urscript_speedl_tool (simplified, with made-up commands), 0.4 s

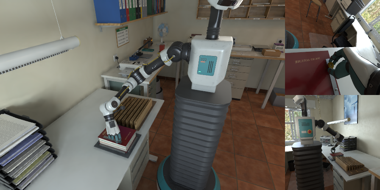R -194 768 741, 0 100 1, 42 1 -91, 17, tips 14 31 124, 24 63 126, 6 62 125, -10 40 60, -21 40 55. Base. Camera 864, -2 51 86, 100 4 0

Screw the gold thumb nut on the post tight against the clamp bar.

speedl(in_tool([0.000, 0.000, 0.001, -0.01, 0.00, 1.20]), a=5)
rq_move(250)
set_thumb([0.000, 0.000, 0.000])
set_index([0.000, 0.000, 0.000])
set_middle([0.000, 0.000, 0.000])
set_ring([0.000, 0.002, -0.004])
set_little([-0.001, 0.003, -0.005])
set_base([0.000, 0.000, 0.000])
